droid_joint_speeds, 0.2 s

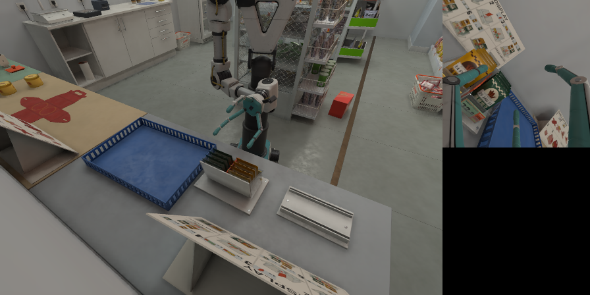R joints -1 5 -51 102 -81 -71 143, 531 -39 192, 94 -32 -8, -25 -85 47, 146, tips 0 -79 200, 69 40 200, -68 40 200. Torso joints 417. Base. Camera 1068 84 617, -71 -21 -68, -26 97 -3

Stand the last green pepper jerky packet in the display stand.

[0.01, -0.50, 0.27, 0.17, 0.47, -0.18, -0.05, 0.04, 0.000, -0.028, 0.000, 0.025, 0.013, 0.001, -0.023, 0.012, 0.000, 0.000, 0.000, 0.000, 0.00]
